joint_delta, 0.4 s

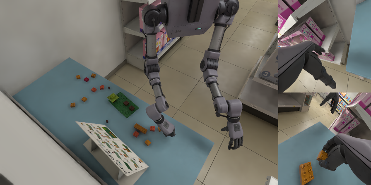R joints 10 1 85 31 -70 -54, 501 -190 50, 2 2 -100, 65 76 3, 26, tips 15 26 124, 22 67 126, 5 67 125, -12 43 56, -28 40 51. L joints 24 -15 66 -18 -54 8, 622 140 103, 0 0 -100, -100 0 0, 96, tips 15 12 123, 26 -105 124, 5 -106 125, -16 -106 122, -40 -102 103. Torso joints 548. Base. Camera 972 -408 1121, -61 6 -79, 14 99 -4

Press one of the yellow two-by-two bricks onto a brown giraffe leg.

R447631569692368331485t504531488i499483494m500485494r500499501l500499501 B500500500
